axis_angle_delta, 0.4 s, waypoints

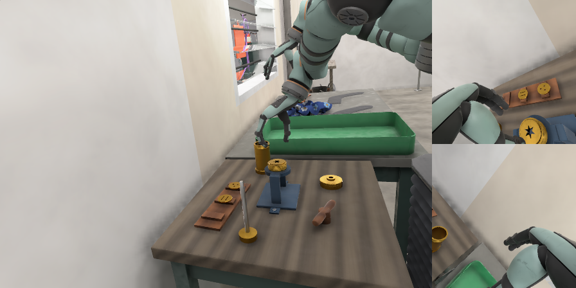R 539 -278 294, 0 0 -100, 100 0 0, 81, tips 13 -10 103, 18 89 104, 3 90 105. L 543 21 164, 1 1 -100, -88 -48 -1, 46, tips 12 -10 105, 18 -68 105, 3 -68 105. Camera 459 694 391, 32 -89 -31, -95 -29 -14

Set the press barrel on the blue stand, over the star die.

right position: 0.0 0.0 0.0; rotation: -0.86 -0.51 0.04 0.1
left position: 0.8 -2.2 -0.1; rotation: 0.01 0.01 -1.00 6.2; gripper: 5.7; thumb: 0.0 0.7 0.0; index: 0.0 -0.7 0.0; middle: 0.0 -0.7 0.0
